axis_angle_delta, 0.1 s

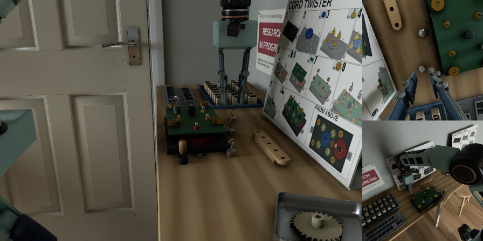R 590 181 71, 0 1 -100, -100 0 0, 30. Base. Camera 401 -610 261, 7 95 -30, 100 -8 -2

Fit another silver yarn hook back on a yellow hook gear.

position: 0.0 -0.1 -2.4; rotation: -0.15 0.99 -0.08 0.1
